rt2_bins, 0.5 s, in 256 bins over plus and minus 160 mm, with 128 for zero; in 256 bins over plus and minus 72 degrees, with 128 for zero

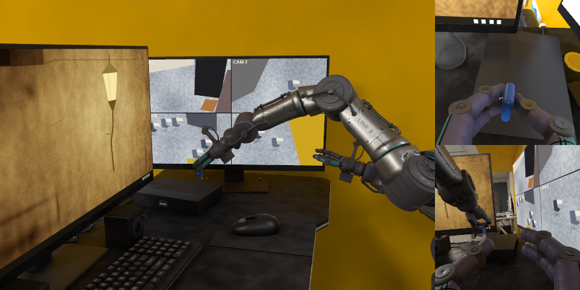R 327 141 148, 72 64 26, 67 -75 0, 22, tips 0 -17 96, 8 16 97, -8 16 96. L 484 405 121, 62 45 -64, 61 -80 3, 2, tips 0 7 95, 8 -6 97, -8 -6 96. Camera -493 910 413, 85 -49 -21, -50 -87 -1

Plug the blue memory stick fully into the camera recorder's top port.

0 131 108 132 128 128 128 187 128 128 128 128 128 128 128 128 128 137 138 119 141 113 127 255 128 128 128 128 128 128 128 128 128
